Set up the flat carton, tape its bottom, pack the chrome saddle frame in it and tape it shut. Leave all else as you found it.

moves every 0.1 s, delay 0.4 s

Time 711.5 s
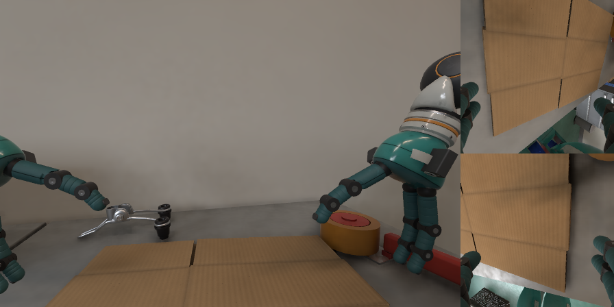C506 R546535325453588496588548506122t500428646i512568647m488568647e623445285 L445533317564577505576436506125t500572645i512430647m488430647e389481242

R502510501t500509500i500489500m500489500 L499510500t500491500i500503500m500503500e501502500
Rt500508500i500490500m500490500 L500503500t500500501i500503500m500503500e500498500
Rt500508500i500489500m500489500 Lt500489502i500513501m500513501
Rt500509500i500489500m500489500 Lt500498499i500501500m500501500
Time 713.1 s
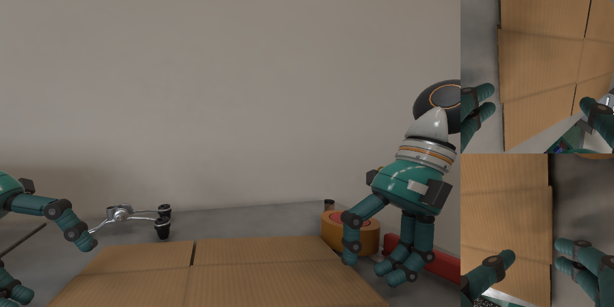C506 R548545327458591496591542506039t500469645i512525646m488525646e622450290 L444543317564577505576436506094t500556645i512445646m488445646e390486241

R493509501i500501500m500501500 L508508502
R491505501501500500500 L509505501
R490500500 L510504500
R490491500 L509504500
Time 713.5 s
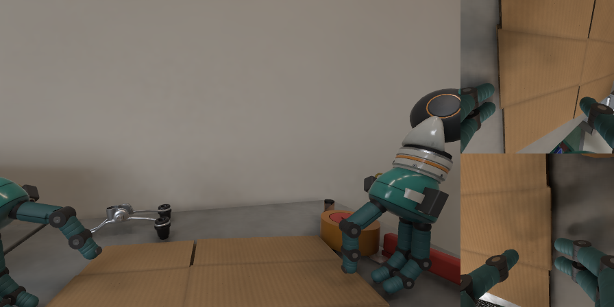C506 R548548327458591496591542506040t500471645i512527647m488527647e621452292 L446546317564577505576436507094t500556645i512445646m488445646e390487242

R488482500 L507504499m500499501
R486476500i500496499 L506504499500500497500i500499501
R484474500i500492499m500493499 L505504499500500495500
R485473499i500488499m500489499 L504504499500500494500i500501502
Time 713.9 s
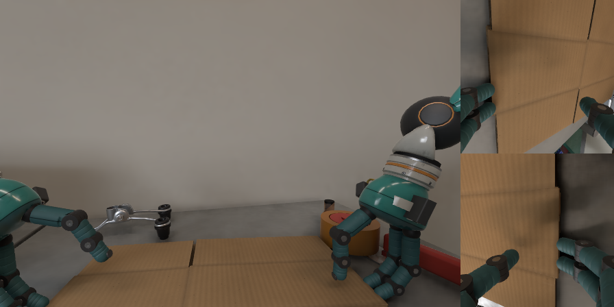C506 R544550327459591497591542506042t500471645i512530647m488530647e620455295 L448546318563578506577437507094t500556645i512445646m488445646e391488243

R486473499i500485498m500485498 L504504499500501494500i500502502m500503502
R486473499i500482498m500482498 L505503499500501492500i500503502
R485474500i500479497m500480497 L506501499500500491500i500504502m500505502
R481475499i500477497m500478497 L507497499500501490500i500506501
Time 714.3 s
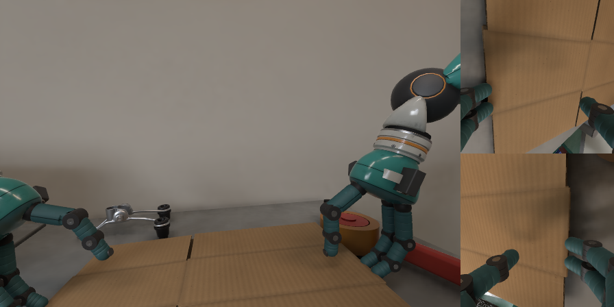C506 R541540327460591497591540506051t500471645i512539647m488539647e620453294 L448546318564577506577436507097t500556645i512443646m488442646e391488243

R478476499i500475496m500476496 L509493499501501489500m500508501
R476478498i500478496m500478496 L510488500501501486500i500510501m500511501
R475480498500500506500i500485497m500485497 L508484500501500483500i500512502m500513502
R473486498499499511500 L504486500501501480500i500514502m500515502
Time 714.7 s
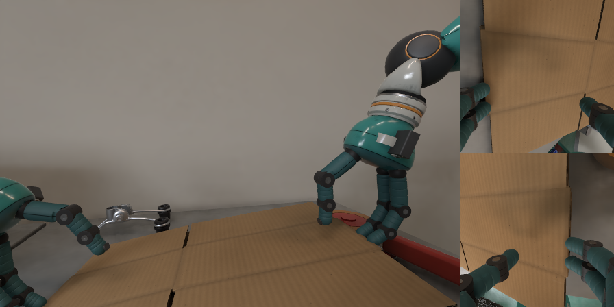C506 R538529327460592497592540506050t500471645i512538647m488538647e620449291 L447545318568573507573432507100t500556645i512440646m488439646e391489242

R471492498498499515500t500498500i500496500m500496500 L502488500502501479500i500518503m500518503
R471497497498499518500i500500502m500500502 L501493500502501480500t500491501i500516503m500516503
R472502497498499520500i500503503m500503503 L502495501502501481500t500476500i500525503m500525503
R474507497497499521500i500506505m500506505 L504498501502501484500t500462497i500535502m500535502
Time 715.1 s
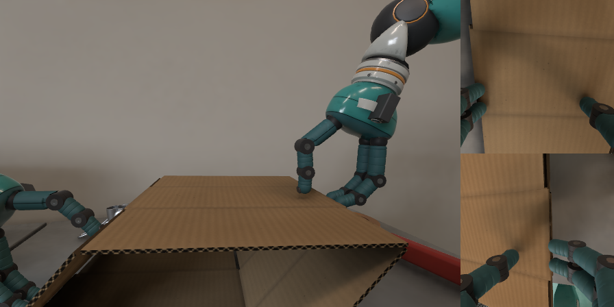C506 R531519326458591498590542506032t500471645i512520644m488520644e620450293 L448541318577563507563423506104t500556645i512435645m488435645e390492240

R478505498498500521500t500498500i500509503m500509504 L500499501501501487500t500466496i500530500m500531500
R483500498499501520500t500495500i500509502m500510502 L496500499501501487500t500482497i500519498m500519498
R484501498498500519500t500498500m500507501 L494500499502500486500t500526502i500486499m500485499
R484502499498500519500t500495500i500509500m500509500 L492501500502500486500t500535503i500474499m500471499
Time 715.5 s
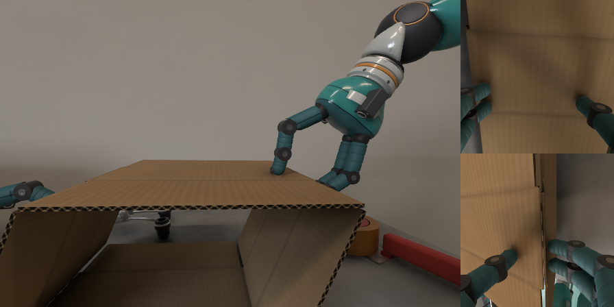C506 R520515325437577495577564506035t500469645i512522645m488522645e620449292 L445536318592538509538407504080t500545646i512448647m488448647e391500239

R485502499499500519500t500498500 L491502500501500487500t500531501i500469498m500468498
R486502499499500520500t500494500i500510499m500510499 L493501500501501489500t500521499i500486499m500477497
R488501499499500520500i500508499m500509499 L495501500501501491500t500513498i500495499m500486497
R491500500499501519500i500507499 L499501500500500495500t500509499m500499500
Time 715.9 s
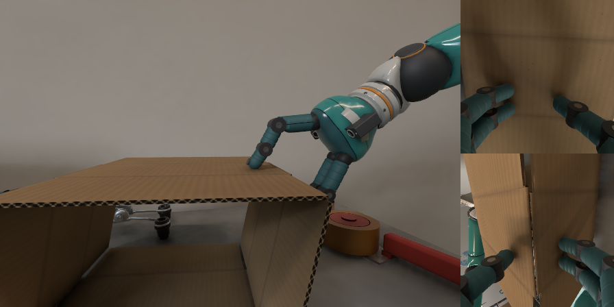C506 R513515325418556493556583504050t500465645i512533648m488533648e620452293 L442536317597521509521402502055t500533645i512461647m488462647e395506239

R493498500498501519500i500503500 L502500500500500498500t500505499i500501500m500509501
R495498500498500520500i500500501m500499500e496518511 Lt500502500i500502501m500511502
R497499500499500520500i500497501m500497501e495520512 Lt500501500i500503501
R496499500500500515500i500495501m500495501 Lt500499501i500504502m500506502
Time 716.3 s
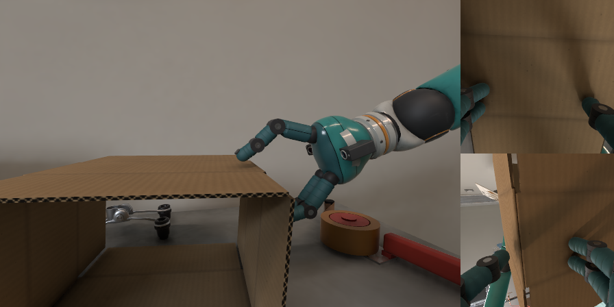C506 R509515324406533492533594503067t500460645i512544646m488544646e619457297 L438536317599506509506400500106t500560645i512440646m488433644e400510243

Ri500494501m500493501 L509499501t500497501m500506501
Ri500493501m500492501 Lt500495501i500504501m500506501
Ri500492502m500492502 Lt500493502i500504501m500506501
Ri500493502m500492502 Lt500492502i500505501
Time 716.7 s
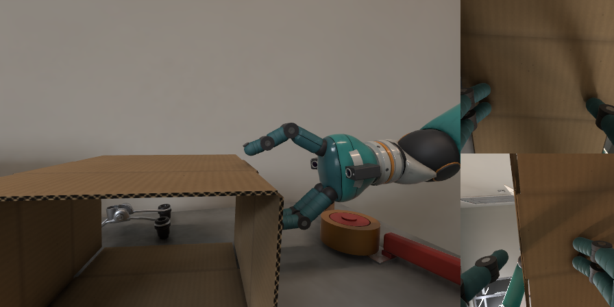C506 R509516325401510493510599500071t500459645i512547646m488547646e618462300 L437536317599505510505400500105t500563644i512441646m488441646e400511243

Ri500494502 Lt500491502i500506501m500506501
Rm500495501 Lt500490502i500507501
Rm500497501 Lt500489502
R492493498499500504500i500499501 L510495501499501501500t500489502i500508501m500507501
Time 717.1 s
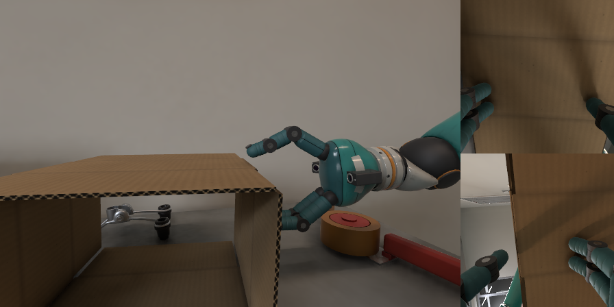C506 R510516325401509493509600501066t500459645i512541646m488542646e618463300 L437536316599505510505400500103t500563644i512442646m488443646e401510243

R493483499498499504500i500500501 L510485501498501501500t500488502i500508501
R494474502494499503500i500501501m500500502 L512475499495501500500t500489502i500508501m500508501
R496471505488498501500i500502501 L515469496489500499500i500508501
R498472508484498500500i500503501m500502502 L517469494484500498500
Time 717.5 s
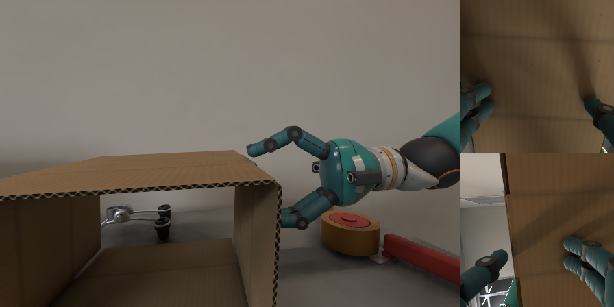C506 R510516325401509493509600501061t500459645i512537647m488537646e618463300 L437536316599504510504400500101t500561645i512442646m488443646e401510243

R498475510482498500500i500504500m500502501 L518470495482499497500t500498500e483488487
R497479510481498500500i500504500m500503501 L518472495482499497500t500501500i500507501
R497481509482498500500i500504500 L518474495482499496500t500502500
R497483509482499500500 L518476495482499496500t500503500
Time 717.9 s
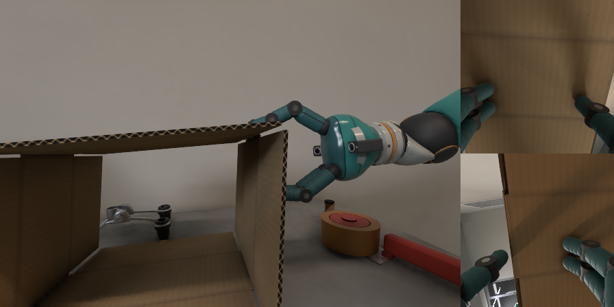C506 R511506327401510490511599488061t500459645i512537647m488537647e619459297 L438526315599505511503401513089t500551646i512445647m488445647e395508238

R497486509481499500500 L518479495482499496500t500503500m500503501
R496489509481499500500m500499502 L518482496482499496500t500503500
R496491509482499500500 L518484496482499496500t500503500i500503500m500501500
R496494508482499500500 L518486496482499496500t500503500i500501500m500499500
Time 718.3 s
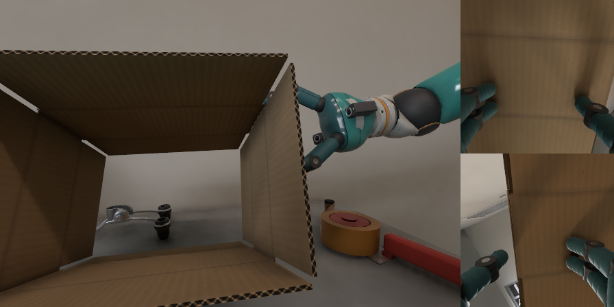C506 R513498332402512484517592463065t500459645i512541647m488541646e619456296 L441515313599503513497408539087t500551646i512447647m488448647e388503232

R496496507482500500500i500498500m500497502 L517488496482500497500t500503500m500498500
R496499507482500499500m500496502 L517489496482500497500t500503500i500499500m500496500
R497502507481500499500i500497500m500495502 L518491497482500497500i500498501m500495500
R497505506481501499500m500494502 L518494498482500497500t500504501i500497501m500494500
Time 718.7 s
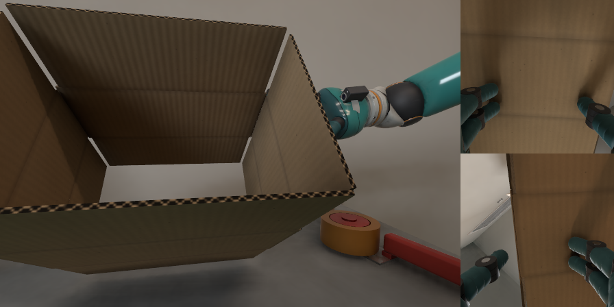C506 R515495336403511479522579443067t500459645i512542647m488543646e618457298 L444509312599501516491420559087t500554645i512449647m488450647e384499228

R497507505482502499500m500493501 L517495498482500497500i500496501m500493500e498491502
R497509504482501499500i500498500m500492501 L517497497482500496500i500494500e499491502
R496511504482501499500m500491501 L517499498483500496500t500503500i500493500m500499500
R496514504481501498500e493507509 L517501499482500496500i500491500m500501500
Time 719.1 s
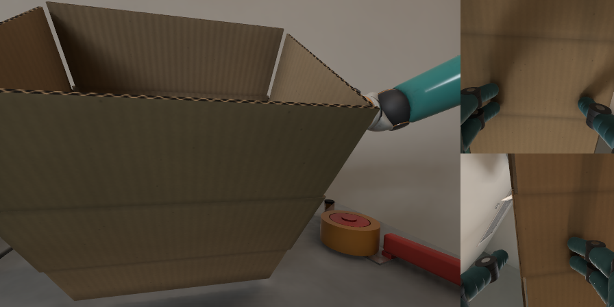C506 R517496340404509472528557423067t500459645i512541647m488544647e616460302 L448505310598501520485442580088t500555645i512450647m488449647e382496225

R497518502481502497500i500499500m500491502 L517505498482501496500i500491500
R497520502482502497500 L517508498482501495500i500490500
R497528501482501497500m500491502 L517515499482500495500t500503499i500491499
R496529499484501497500i500501500 L517518500485501496500i500491499
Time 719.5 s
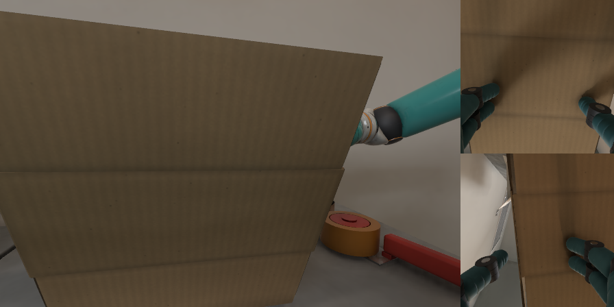C506 R519501342406505468532534412065t500459645i512539647m488542646e614465305 L451505310597501523479466592092t500556646i512450647m488444647e381493224

R495524497490502498500 L514516501491501497500
R494516496495502499500m500497501 L512512501495502498500t500503500
Li500501500m500499500
Rm500501502 Lt500501501i500505500
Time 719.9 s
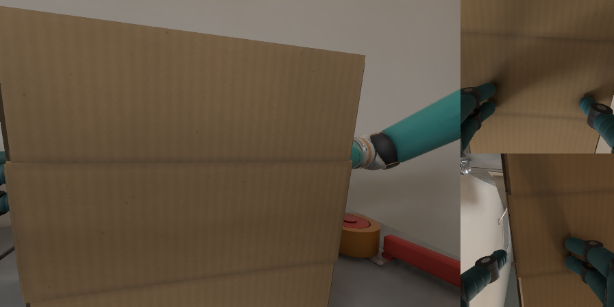C506 R521510343406502465535510407063t500459645i512539647m488539647e610471309 L454510309597501525476490596094t500556646i512446647m488445647e381493223

R492498498m500502502 L510499500500502499500t500500501m500498500
Rm500503502 Lt500499501i500504500m500497500
R493499497m500504503 L508498501500500499500t500498501
R495499493m500504503 L504498503500494500500i500503501m500496500
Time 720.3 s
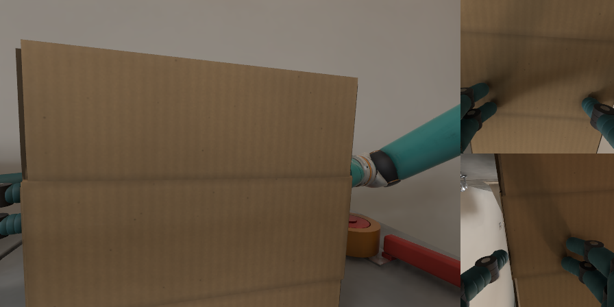C506 R522518343407500464536500407061t500459645i512540647m488534646e608476311 L455516310597502525475500597098t500559645i512440646m488447647e382495224

R497498490m500503503 L500499504501488500500t500497501
R498498487 L498499506501485499500t500497501i500504501m500496500
R498499485 L498500509500485499500t500497501
R497499483m500500499 L499499513500485500500t500498500i500504501m500501500
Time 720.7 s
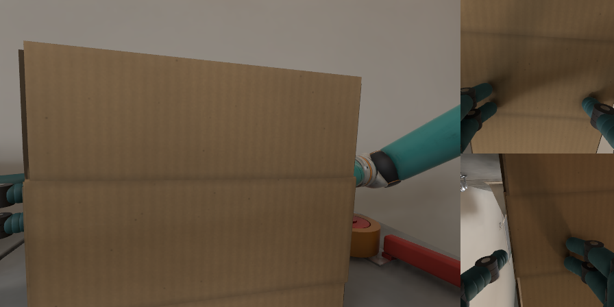C506 R522518343407500464536500407063t500459645i512540647m488539646e608476311 L455516310596501528472500596097t500559645i512443646m488447646e381496224

R495499480 L502499516500486500500t500500499
R494499478 L504499518500487500500
R496499485 L505499513
R502499505 L500499498500503499500i500499500
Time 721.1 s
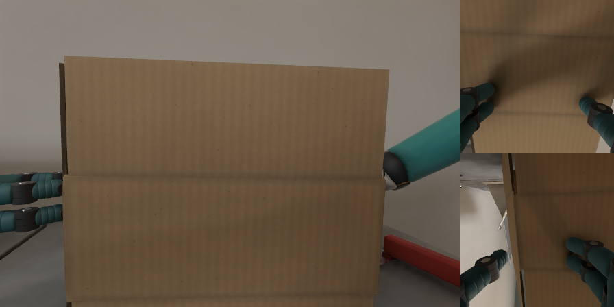C506 R521518337406500465535500406064t500459645i512540647m488540649e611474309 L453516314588501547453500588094t500556646i512445647m488443646e379497217

R506500519 L497500487500512499500i500498499
R505500521m500499499 L497501485500515500500i500497499
R503500519 L500500486500515500500i500497499
R500500518 L503500486500514500500e500492510
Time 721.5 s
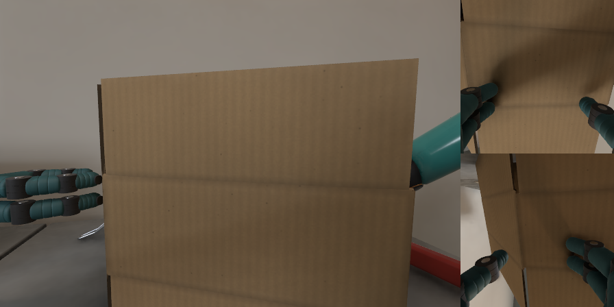C506 R520518330406501466534500406064t500459645i512540647m488541647e613471306 L454516319581501558442500581092t500556645i512449647m488444646e380500217

R498501519e490505509 L506500485500512500500i500499500
R495501520m500499500 L508500482500510500500
R497499519 L505498483500508500500
R506500511m500499500 L496500489500505500500
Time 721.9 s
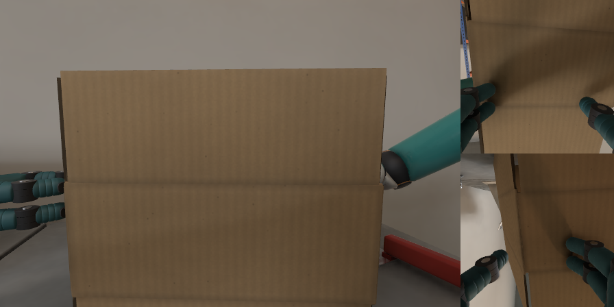C506 R522518339406501466534500406064t500459645i512540647m488540646e611474308 L454516312592500539461500592094t500556645i512446646m488445646e380497219

R515500506500501500500 L486500495
R521500503 L480500497500501500500
R518500502 L482500498
R510500502 L490500499
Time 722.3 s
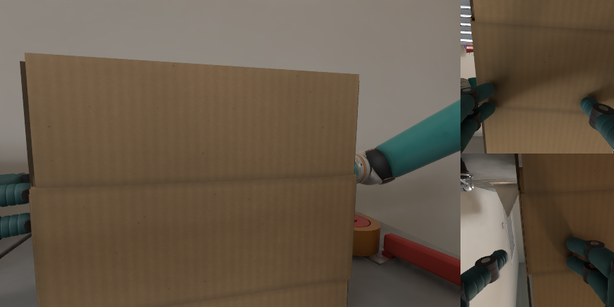C506 R521517347406501465535500406064t500459645i512540647m488540646e607476312 L456515305596500527473500596095t500557645i512445646m488445646e379495220

hold
hold
hold
R500497500 L501497500
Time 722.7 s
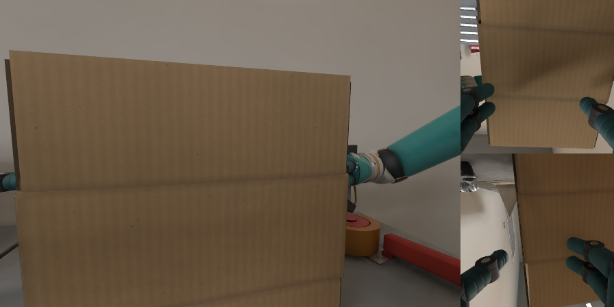C506 R528517348406501466534500406064t500459645i512540647m488540646e608476311 L449515304597501525475500597094t500556645i512445646m488445646e379494218

R499488500501500500500e506502493 L501487500501500501500e504503495
R499477500502500501500e510504487 L500477500502500501500e511503492
R501474499e508505484 L500473499502500501500e516498492
R501481499e504509486 L501480499e519498495
R500493500499500499500e500516489 L500492501498500500500e518504497
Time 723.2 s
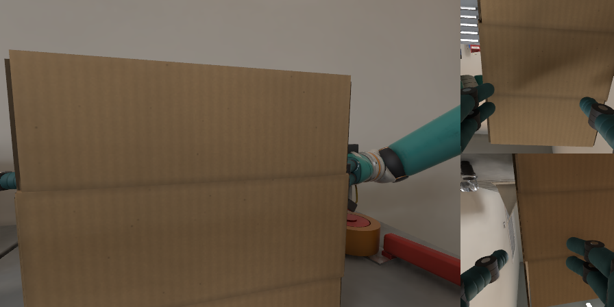C506 R528516348406501466534500406064t500459645i512540647m488540646e609476311 L449514304597501525475500597094t500556645i512445646m488445646e378494218

R499504501498500499500e499521492 L499504501497500499500e513512499
R499507501498500499500e499515496 L500508501e506512500
hold
R500496500 L500496500
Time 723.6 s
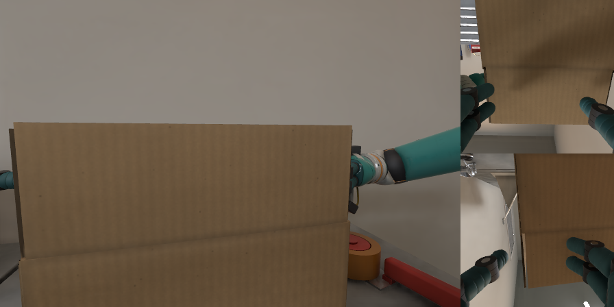C506 R529518347406500466534502406064t500459645i512540647m488540646e612490304 L449516303597501525475498597094t500556645i512445646m488445646e385506214

hold
Rt500504500i500496500m500496500 L500499500501501500500t500504500i500496500m500496500
R502495498501501497500t500505500i500495500m500495500 L501494501506503504500t500507500i500493500m500493500
R504491495502501493500t500505500i500495500m500495500 L501489501511505508500
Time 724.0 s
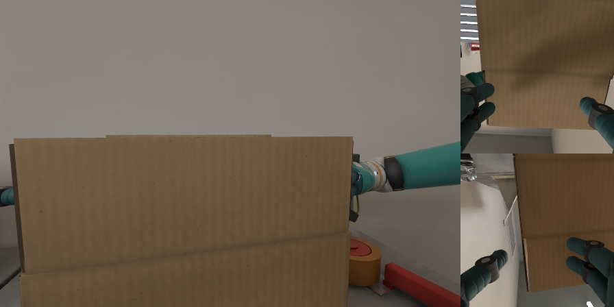C506 R529521347406501466534500406064t500459645i512540647m488540646e612497302 L449519303597501525475500597094t500556645i512445646m488445646e388511214

R506489493503501492500t500505500i500495500m500495500 L501487501513506510500
R505490493503501492500t500505500i500495500m500495500 L501488502513506510500
R505489494502501493500t500505500i500495500m500495500 L502487502514507509500
R505489494502501493500t500505500i500495500m500495500 L502487502514507509500
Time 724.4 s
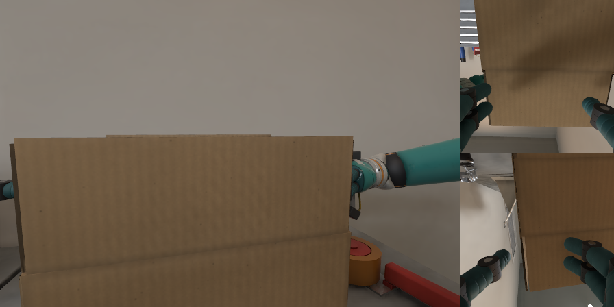C506 R530520347406504467533500406057t500462646i512537647m488536646e613496301 L449518303597503522478493597104t500561645i512440647m488440647e388510215

R505490493502501492500t500505500i500495500m500495500 L502488502513507510500
R505489493503501492500t500505500i500495500m500495500 L502487501513506510500
R505489493503501492500t500505500i500495500m500495500 L502487501513506510500
R505490493502501492500t500505500i500495500m500496500 L501487501514507510500
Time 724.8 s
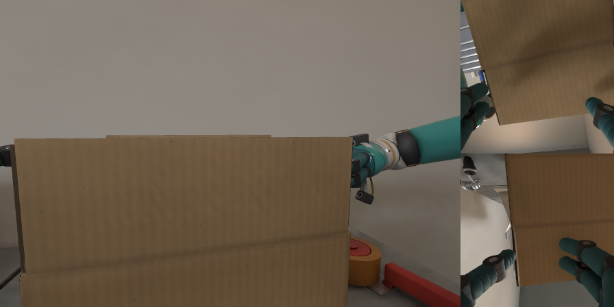C506 R532516344406515468532499405048t500467646i512532647m488532646e618486299 L450513304598513516488474596108t500563645i512438646m488438647e388505219

R505490494502501492500t500505500i500495500m500496500 L501487502514507510500
R505490494502501492500t500505500i500495500m500496500 L502488502513506510500
R504489493502500493500t500505500i500495500m500496500 L502488501513506510500
R505489493503500493500t500505500i500495500m500496500 L502487501514507510500
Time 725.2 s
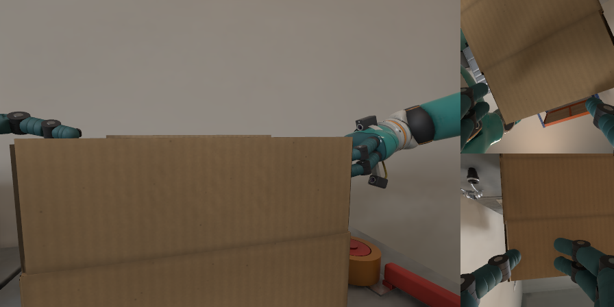C506 R534512341408527471530499405036t500473646i512526647m488526646e622476295 L451508304596525510502455589108t500563645i512438646m488438647e389499224

R505490494503501492500t500505500i500495500m500496500 L502487501513507509500
R505490494502501492500t500505500i500495500m500496500 L503487501513507509500
R504490493502501492500t500505500i500495500m500496500 L502488501513507510500
R504489493502501492500t500505500i500495500m500496500 L502487501514506510500
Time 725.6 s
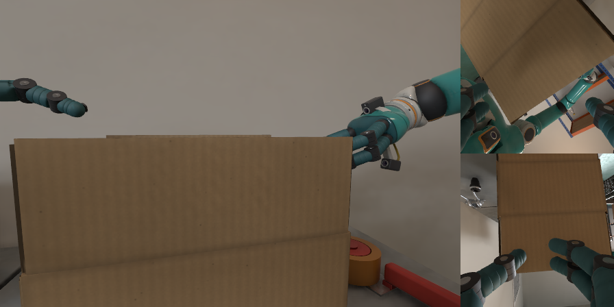C506 R536507338412539473529499404023t500480646i512520647m488521646e624467292 L451502305592539507521438575108t500563645i512438646m488438647e389492227

R505489494502501492500t500505500i500495500m500496500 L502486501514506510500
R505490493502501492500t500505500i500495500m500496500 L503487501513506509500
R505489492503501492500t500505500i500495500m500496500 L504487501513507509500
R504489492503501493500t500505500i500495500m500496500 L504487501513507510500e501483503
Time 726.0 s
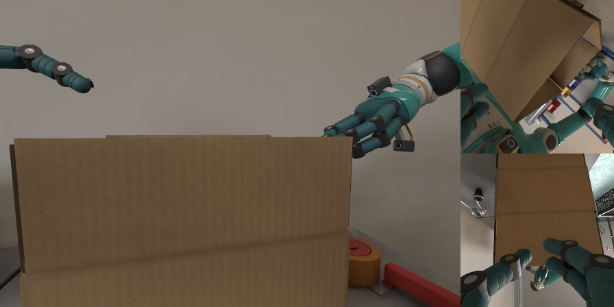C506 R538503335417551476527499404012t500486646i512514647m488516646e625459287 L452497305586551506538429559108t500563645i512438646m488438647e390486230

R502492492502501493500i500495500m500496500 L505489502513506510500e501484502
R500496492502501492500m500495500 L506494502513506510500e501489501
R497500494502500493500t500501500m500495500 L508499502512506509500e501494501
R494505495502500494500m500495500 L510505502511505507500e501498501
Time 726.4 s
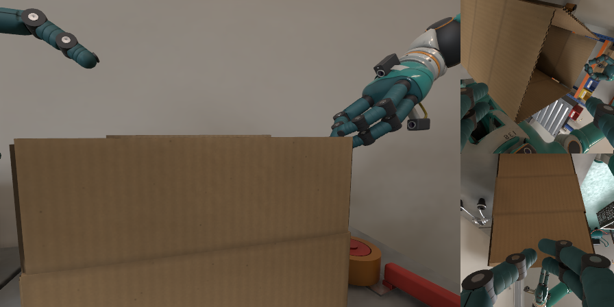C506 R540499332423561480525500403001t500492646i512509647m488512646e625451283 L453492306579561510554425539108t500563645i512438646m488438647e390481231

R487515495t500505498i500496498m500498499 L515514503506503504500
R482521495t500513494i500489495m500492496 L518521504
R487516497t500520489i500484492m500487493 L512517503500500500500
Rt500525483i500479488m500481489 L504505502
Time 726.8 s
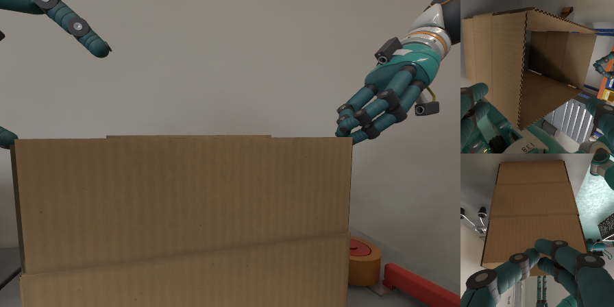C506 R540498329430569483524500403000t500494646i512505647m488507647e625447280 L456490307570570515567428520108t500563645i512438646m488438647e391475232

Rt500520487i500482491m500485492 L500499500
Rt500520487i500482490m500485492
Rt500522485i500481489m500483491
Rt500521486m500484491
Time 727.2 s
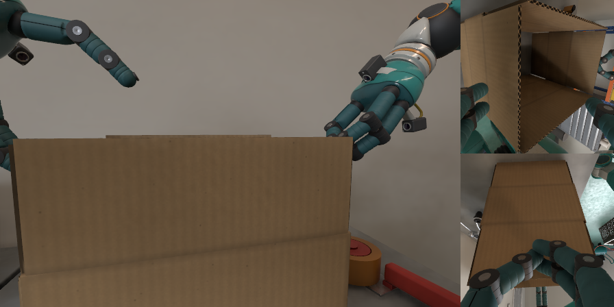C506 R534505327431571483524500403000t500499644i512503646m488504645e625452283 L462497308569571516569429516108t500563645i512438646m488438647e392478233

hold
Ri500482490
Rt500520486
hold
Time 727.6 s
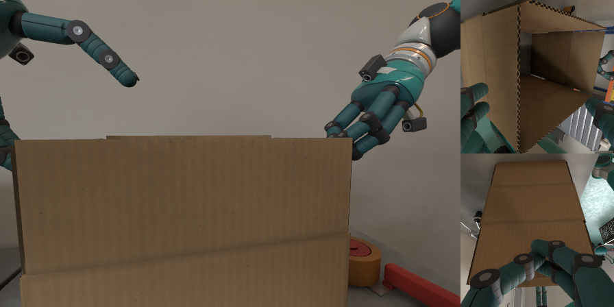C506 R534505327431571483524500403000t500500643i512502645m488503645e625452283 L462496308569571517569429516108t500563645i512438646m488438647e392478233

hold
Ri500482489m500484491
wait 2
Rt500521485i500481489m500483490
R496501501 L504501502
R488503504t500522485 L511503508500499500500
R482504505501499498500t500522484i500480488m500482490 L518504512500499502500
R480502503501499496500 L521504511499499505500
R479500499501499495500 L523504508498500508500
R478500496502500494500t500522484 L523505506498500509500
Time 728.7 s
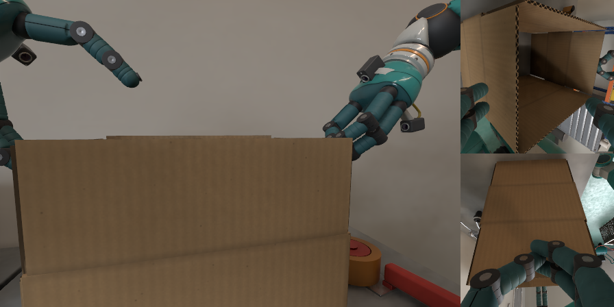C506 R534505328431571483524500403000t500501643i512501645m488503644e625453284 L462497308569571517569429516108t500563645i512438646m488438647e392478234

R478502495502500493500 L523507506498500510500
R478504495502500493500 L523510506497500510500m500503501
R479507495502500493500t500522484 L522513506497500510500i500503501
R481510495502500493500 L521516505498500510500m500505501
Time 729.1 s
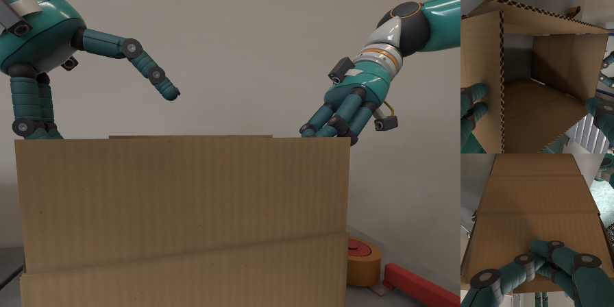C506 R526506328435574483525500403000t500501642i512500645m488502644e622462292 L471498313564575516573434518109t500563645i512438646m488437646e398476241

R483512495502500493500t500523484 L519517505498500510500i500504502m500506502
R485514496502500493500 L517519504498500510500i500505502
R488515497502500493500t500522484 L516521504498500509500m500506502
R490515497502500493500t500521485i500482489m500484491 L514522504498500509500i500505501m500507501
